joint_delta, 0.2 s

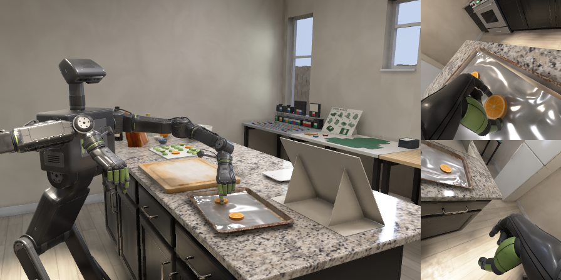R joints 103 76 -90 129 -110 76 -124, 429 -285 169, -1 0 -100, 100 0 -1, 30, tips 15 15 125, 15 78 125, 7 44 74, -9 41 66, -21 39 60. L joints 85 27 -97 54 120 -53 -50, 628 124 29, 0 -1 -100, -41 91 -1, 32, tips 15 -14 124, 15 -76 125, 6 -45 62, -10 -43 56, -22 -42 51. Torso joints 458. Base. Camera 1154 -1188 534, -39 90 -18, 92 40 0

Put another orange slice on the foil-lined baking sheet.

R500500500500500500500499t500500500m500500499r500500500l500500499 L499501500503498503502501t500502500i500498500m500501501r500501500l501501500 B500500500
